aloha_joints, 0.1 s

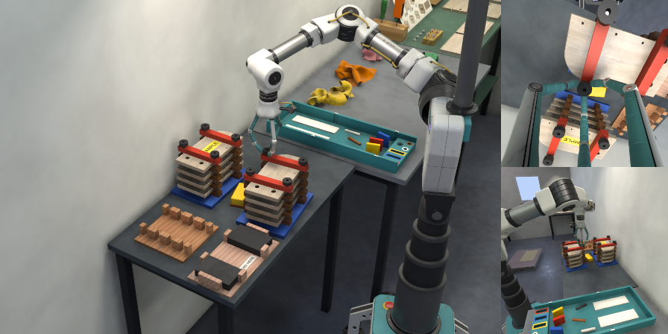R joints 117 30 -122 84 -66 74 163, 577 -108 195, 0 0 -100, 48 88 0, 27, tips 0 -19 199, 17 10 199, -18 9 199. Torso joints 353. Base. Camera 227 1748 1437, 18 -80 -57, -98 -22 0
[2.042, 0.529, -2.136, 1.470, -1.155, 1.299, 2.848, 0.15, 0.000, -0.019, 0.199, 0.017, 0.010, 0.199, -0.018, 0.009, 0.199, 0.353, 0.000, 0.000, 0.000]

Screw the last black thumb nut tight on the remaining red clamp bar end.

[2.011, 0.546, -2.083, 1.469, -1.194, 1.324, 2.424, 0.16, 0.000, -0.020, 0.199, 0.017, 0.009, 0.199, -0.019, 0.010, 0.199, 0.353, 0.000, 0.000, 0.000]
